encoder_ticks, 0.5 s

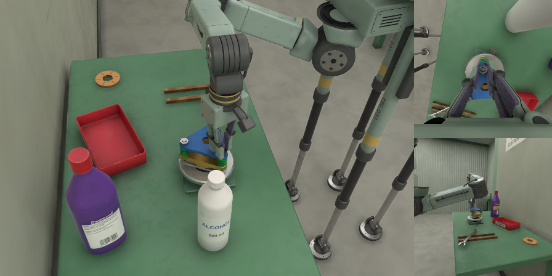R joints 29 106 -71 107 -68 103 -23, 615 204 145, -1 0 -100, 96 28 -1, 17. Torso joints 512. Base. Camera 847 764 816, -22 -64 -73, -95 31 2
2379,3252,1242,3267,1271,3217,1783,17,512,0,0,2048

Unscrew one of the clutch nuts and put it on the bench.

2375,3261,1236,3256,1272,3213,1167,13,512,0,0,2048
